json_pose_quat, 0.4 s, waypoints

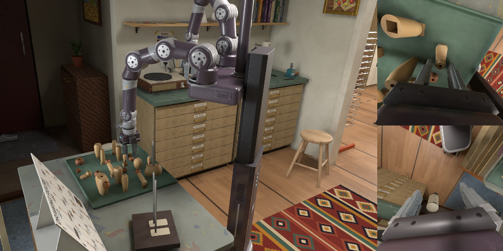R 306 -278 358, 0 0 -100, 0 100 0, 94. L 425 204 24, 0 -1 -100, -51 -86 0, 40. Base. Camera -376 1427 799, 34 -86 -39, -92 -38 4
{"right": {"position": [0.306, -0.278, 0.358], "rotation": [0.000, 0.000, 1.000, 0.001], "gripper": 0.094}, "left": {"position": [0.425, 0.204, 0.024], "rotation": [0.002, 0.964, -0.265, 0.002], "gripper": 0.040}, "base": [0.000, 0.000, 0.000]}

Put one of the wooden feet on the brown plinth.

{"left": {"position": [0.426, 0.204, 0.024], "rotation": [0.001, 0.964, -0.265, 0.003], "gripper": 0.020}}
